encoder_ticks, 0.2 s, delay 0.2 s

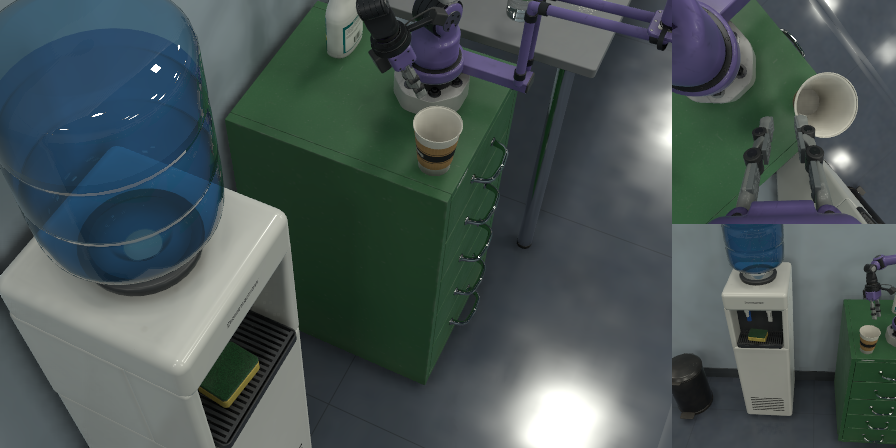R joints 24 -11 129 -52 76 64, 148 24 248, -22 31 -92, 64 77 10, 22. Camera 1262 459 1432, -52 -29 -80, -45 89 -2
2320,1924,3521,1455,2910,2775,22

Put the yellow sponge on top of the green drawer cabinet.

2196,1943,3573,1587,2835,2675,22
